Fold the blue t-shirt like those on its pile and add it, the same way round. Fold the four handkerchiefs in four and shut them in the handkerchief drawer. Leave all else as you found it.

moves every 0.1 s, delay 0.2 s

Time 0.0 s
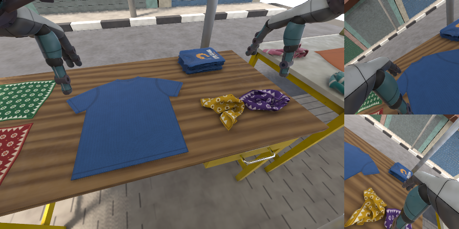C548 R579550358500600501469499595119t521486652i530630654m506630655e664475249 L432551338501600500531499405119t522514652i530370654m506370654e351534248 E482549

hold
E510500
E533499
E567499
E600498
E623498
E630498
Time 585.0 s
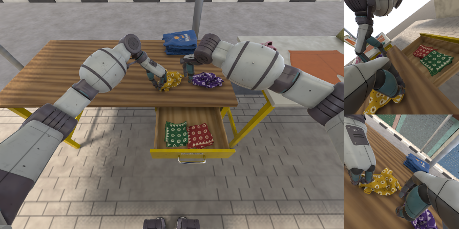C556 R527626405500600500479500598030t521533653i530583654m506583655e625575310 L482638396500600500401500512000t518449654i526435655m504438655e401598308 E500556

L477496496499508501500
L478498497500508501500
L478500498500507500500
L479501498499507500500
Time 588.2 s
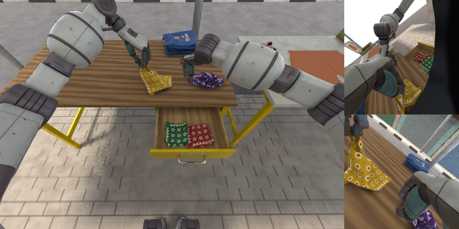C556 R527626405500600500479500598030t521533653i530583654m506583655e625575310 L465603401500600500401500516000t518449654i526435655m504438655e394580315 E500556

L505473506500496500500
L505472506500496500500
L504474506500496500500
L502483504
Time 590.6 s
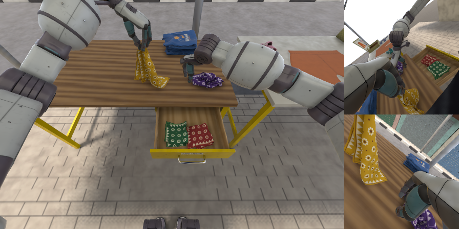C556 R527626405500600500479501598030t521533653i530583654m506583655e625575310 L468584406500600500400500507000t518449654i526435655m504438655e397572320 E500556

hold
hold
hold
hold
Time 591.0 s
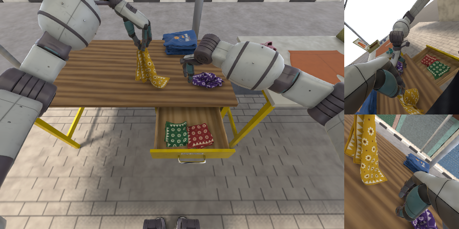C556 R527626405500600500479501598030t521533653i530583654m506583655e625575310 L468584406500600500400500507000t518449654i526435655m504438655e397572320 E500556

hold
hold
hold
hold
hold
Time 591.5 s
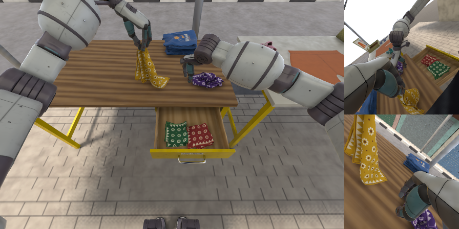C556 R527626405500600500479501598030t521533653i530583654m506583655e625575310 L468584406500600500400500507000t518449654i526435655m504438655e397572320 E500556

hold
R499500501500499500500t500499500i500501500m500501500 L491505508500495500500
R497500501501497500500 L483509516500492500500
R496500502501496500500i500501500 L478512520500490499500
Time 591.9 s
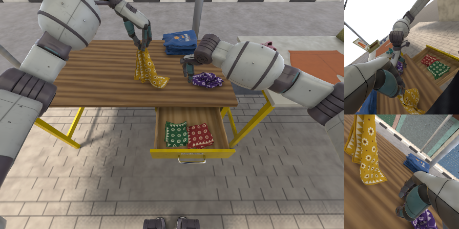C556 R527626405500600500479501598030t521533653i530583654m506583655e625575310 L468585406500600500400500507000t518449654i526435655m504438655e397572320 E500556

R496500502500495500500 L479513521500490499500
R494500505500493500500 L480519521500489500500
R492500507500492500500 L481525521501489500500
R491501509500491500500e495496506 L481529521501488501500e494506495
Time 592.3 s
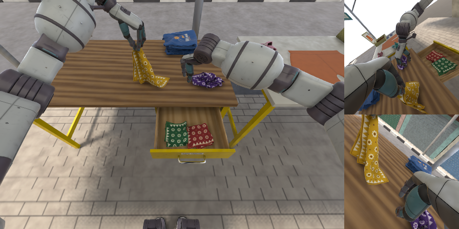C556 R526626406500600500472500596032t521532653i530584655m506584655e625575311 L459590414501600499400501492000t518449654i526436655m504438655e396572319 E500556

R490502508500490501500e495495506 L481529521501488500500
R490502508500490501500 L481528521501488500500
R491501508500491500500 L482528521501488500500
R491502508500491500500 L483528521501488500500
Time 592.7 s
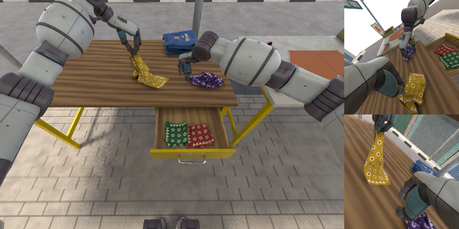C556 R522626409500600500459500591032t521532653i530584655m506584655e623573313 L451601423501600499403500476000t518449654i526435655m504438655e395574318 E500556

R490502509500490500500 L482528522501487500500
R488502508500490501500 L482528522501487501500
R487502508500490501500 L482528522501487501500
R487503508500490500500 L482528521501487501500
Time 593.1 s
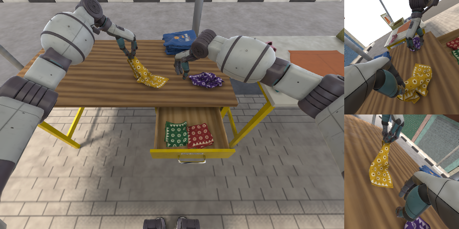C556 R517627413501600500447500585032t521532653i530584655m506584655e619572316 L444613432501600499409500459000t518449654i526435655m504438655e396577317 E500556

R486503508500490500500 L481527522501486500500
R486503508500490500500 L482527522502486500500
R486503508500490501500 L482527522502487500500
R486502508500490501500 L482528522501487501500
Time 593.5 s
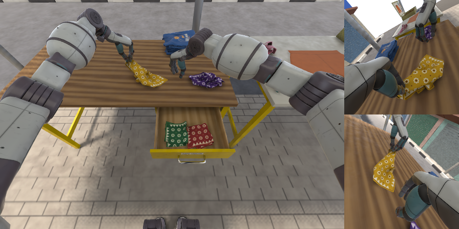C556 R512628416501600500435500576032t521532653i530584655m506584655e613573319 L436625441501600499418500442000t518449653i526436655m504438656e399578318 E500556

R487502507500491500500 L483525521501487501500
R492502505500494500500 L490516513501492501500
L496506505
hold
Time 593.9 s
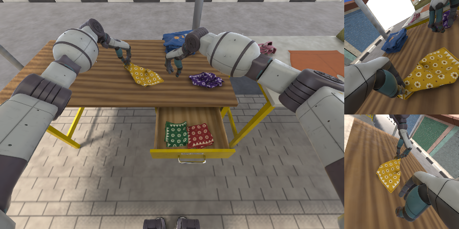C556 R506629419500600500425500567032t521532653i530584655m506584655e607573322 L428636449501600499430500429000t517449653i526436655m504438656e404578321 E500556

hold
hold
hold
hold
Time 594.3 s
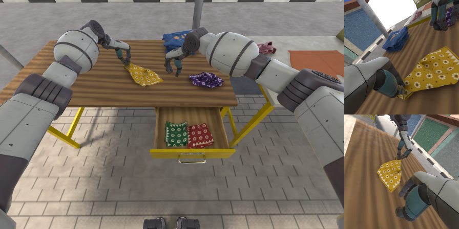C556 R506629420500600500425500566032t521532653i530584655m506584655e606573323 L428636450500600500430500428000t517449653i526436655m504438656e405578322 E500556

L500500501
hold
hold
hold
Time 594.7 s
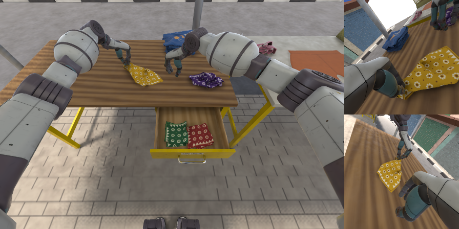C556 R506629419500600500425500566032t521532653i530584655m506584655e606573323 L428636450500600500430500428000t517449653i526436655m504438656e405578322 E500556

R493501502500503500500 L500503500t507471488
R486501503500506500500e491498505 L500506500t506479492i503513495m502505496
R482502504500507500500e488498507 L500508500t505496497i503500498m502496498
R483501504501507500500 L499507500t504498500i503501500m501499499
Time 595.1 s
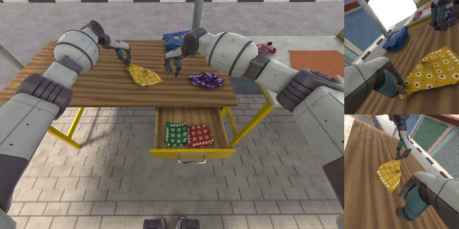C556 R504629420500600500427500568032t521532653i530584655m506584655e605573323 L428637450500600500430500428000t518449654i526436655m504438656e405578322 E500556

R484503503501507500500 Lt502503500i501497500m501497499
R487502503501506500500 Lt503507501i501494500m500494500
R487503503500506500500 L499498500t503511499i500487500m500489499
R486503503500506500500 L498498500t502514499i500486499m500488500
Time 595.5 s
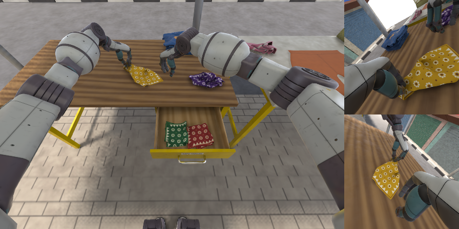C556 R498630421500600500434500575032t521532653i530584655m506584655e600573325 L428639449500600500430500428000t520451654i530433655m506434655e406579322 E500556

R486504503500507499500 Lt500512500i500489500m500489500
R486504503500507499500 L498497500500499500500t499501501i500501500m500500501
R485506503500508500500 L493488498500497500500t499500500i500501500m500499500e487497495
R483508504501510500500 L487477496500494500500t499502500i500498500m500497500
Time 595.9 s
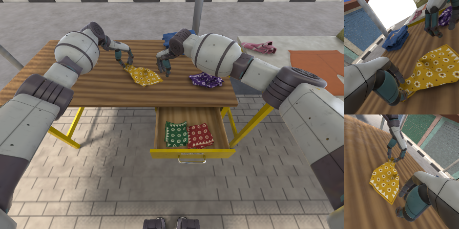C556 R492631423500600500441500581032t521532653i530584655m506584655e595574327 L428638450500600500430500428025t522465653i530419654m506420654e406579322 E500556

R481510504501511500500 L484471496500493500500t500507500i500492500m500492500
R482510504501510500500 L483472494500493499500t500501500i500499500m500499500
R488509503e486501503 L480476487499492497500t500502500i500499500m500498500
R494507501500502499500 L478481479497490496500t500504500i500497500m500496500
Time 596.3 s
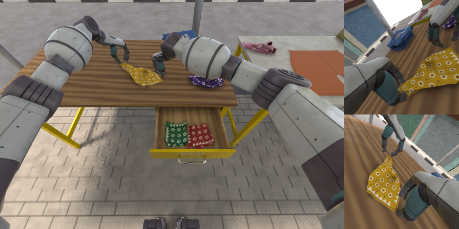C556 R485635424500600500453500588032t521532653i530584655m506584655e587576329 L422629448500600500437500423031t521467653i530416655m506416655e399577319 E500556

R498505501 L476483475497490495500t500506500i500494500m500494500
R498506499 L476483474497490494500
R498505500 L476483474497490494500
R497505501 L477483474496490494500
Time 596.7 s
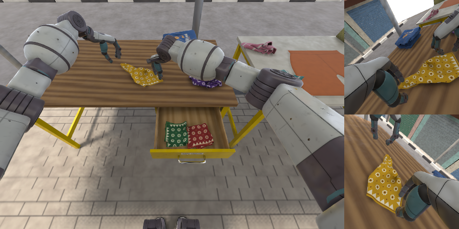C556 R482638425501600500456501590032t521532653i530584655m506584655e583577330 L413621440505600498448501415038t521471653i530413655m506413655e386579311 E500556

R497506501 L476484474496490494500
R497506500 L477484477497491495500
L486490485498494497500
hold
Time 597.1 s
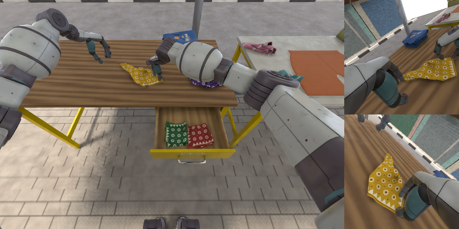C556 R481641425501600500456500590032t521532653i530584655m506584655e581578329 L404614429514599495461501408040t521472653i530412655m506412655e374580299 E500556

R501501501 L501501500
hold
hold
hold
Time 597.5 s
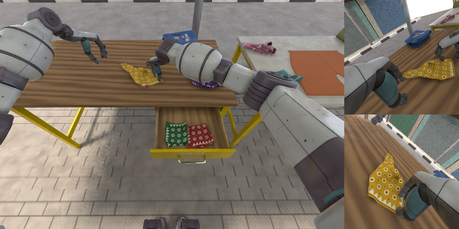C556 R481641425501600500456500590032t521532653i530584655m506584655e581579329 L401612426516599494465500406040t521472653i530412655m506412655e370580296 E500556

R499499499 L499499498
R499499499
R499499499
hold
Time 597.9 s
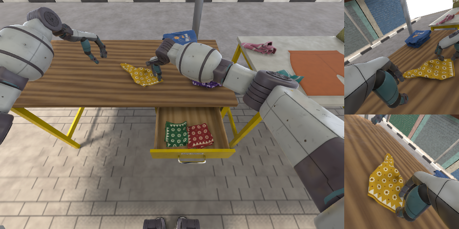C556 R481641425501600500456500590032t521532653i530584655m506584655e581579329 L401612426516599494465500406040t521472653i530412655m506412655e370580296 E500556

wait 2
R500502501
R498505502501500501500
R497507502
R498506502
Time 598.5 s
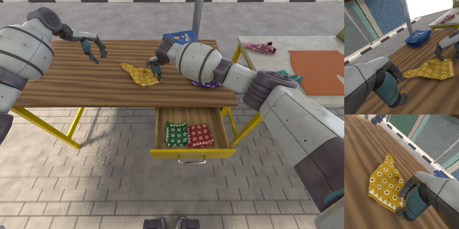C556 R481641425501600500456500590032t521532653i530584655m506584655e581579329 L401612426516599494465500406040t521472653i530412655m506412655e370580295 E500556

R499503501
hold
R500500500
hold
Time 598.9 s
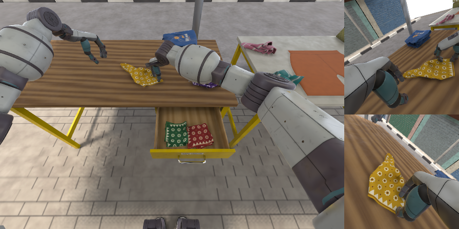C556 R480643426500600501456499590032t521532653i530584655m506584655e580580329 L401612426516599494465500406040t521472653i530412655m506412655e370580295 E500556

hold
hold
hold
R501500501
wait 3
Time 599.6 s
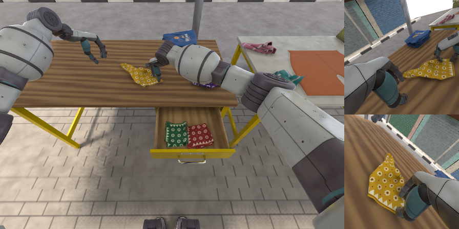C556 R480643426500600501456499590032t521532653i530584655m506584655e580580329 L401612426516599494465500406040t521472653i530412655m506412655e370580295 E500556

R500501500
R500503500
R500504500
R500504500
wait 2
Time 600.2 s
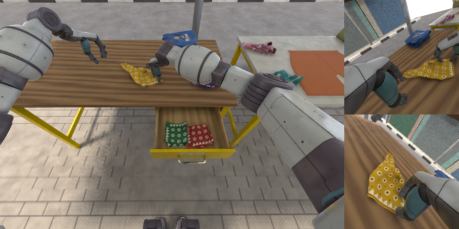C556 R480644426500600501456499590032t521532653i530584654m506584655e579580329 L401612426516599494465500406040t521472653i530412655m506412655e370580296 E500556

hold
hold
Rt501500501
hold
hold
Ri500501500
Rt501499500
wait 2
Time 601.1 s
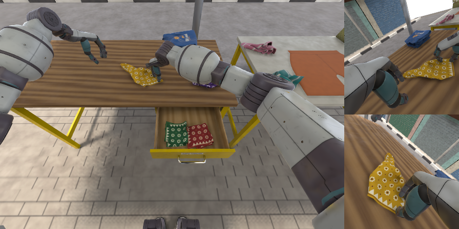C555 R480644426500600500456499590032t521532653i530584654m506584655e579580329 L401612426516599494465500406040t521472653i530412655m506412655e370580296 E500556

R500504500499500500500i500499500
R500504500498500499500t502499500
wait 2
Rt499500500i500500501
hold
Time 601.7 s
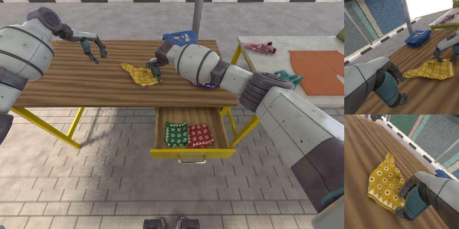C556 R480644427500600499456501590032t522531653i530584654m506584654e578580329 L401612426516599494465500406040t521472653i530412655m506412655e370580296 E500556

hold
Ri500501500
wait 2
Rt500502500i500499500
Rt500506499i500496499m500498499
R500505499t501512497i500492498m500496499
R500505499500500500500t501518495i500488497m500494498
Rt502522493i499486496m500492498
